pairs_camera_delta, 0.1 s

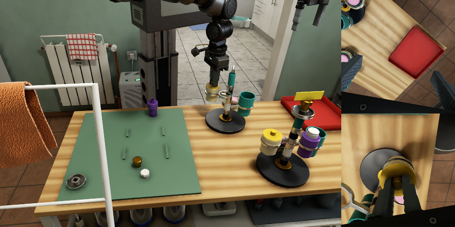R 174 -125 986, 0 82 57, -33 -54 77, 15. L 494 -324 892, 0 81 58, 87 -29 40, 110. Base. Camera 647, 0 -81 -58

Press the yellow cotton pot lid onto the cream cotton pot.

R: position x=+0 y=+5 z=+3 grip=-14 | L: position x=+0 y=+0 z=+0 | base forward=+0 left=+0 turn_left=+0.0
